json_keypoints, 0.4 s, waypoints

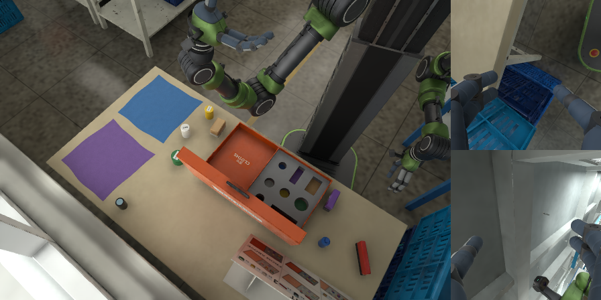R 454 -386 1592, 13 73 67, 30 62 -73, 110, tips 0 -64 146, 12 63 147, -12 63 147. L 279 199 852, 47 -12 -88, -88 -3 -47, 69, tips 0 44 146, 12 -43 147, -12 -43 147. Base. Camera 921 -260 1964, -43 -15 -89, -35 94 1
{"right": {"points": [438.7, -472.8, 1510.7, 434.6, -425.8, 1638.7, 472.9, -345.2, 1544.8], "thumb": [0.0, -63.7, 145.6], "index": [11.5, 62.9, 146.6], "middle": [-11.5, 63.0, 146.6]}, "left": {"points": [223.4, 213.2, 957.0, 239.8, 197.7, 831.0, 318.8, 200.3, 872.6], "thumb": [0.0, 43.7, 145.6], "index": [11.5, -42.7, 146.7], "middle": [-11.5, -42.7, 146.7]}, "base": [0.0, 0.0, 0.000]}

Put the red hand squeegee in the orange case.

{"right": {"points": [448.8, -527.7, 1481.3, 493.9, -519.5, 1608.7, 535.8, -434.4, 1526.6], "thumb": [0.0, -62.7, 146.1], "index": [11.5, 61.8, 147.2], "middle": [-11.5, 61.8, 147.2]}, "left": {"points": [223.3, 213.5, 957.0, 239.4, 197.9, 830.7, 319.1, 200.6, 872.8], "thumb": [0.0, 44.6, 145.6], "index": [11.5, -43.4, 146.7], "middle": [-11.5, -43.4, 146.7]}}
